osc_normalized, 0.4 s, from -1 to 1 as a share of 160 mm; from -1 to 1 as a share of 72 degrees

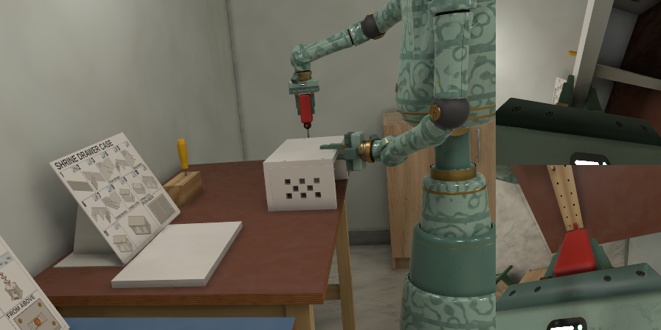R 439 -540 1004, 0 0 -100, 100 -7 0, 42. L 363 -52 939, 94 -34 0, 0 0 -100, 17. Base. Camera 298 1729 1297, 17 -96 -21, -98 -15 -11

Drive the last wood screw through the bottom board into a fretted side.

[0.000, -0.002, -0.023, 0.000, 0.000, 0.000, 0.42, 0.000, 0.000, 0.000, 0.000, 0.000, 0.000, 1.00, 0.000, 0.000, 0.000]
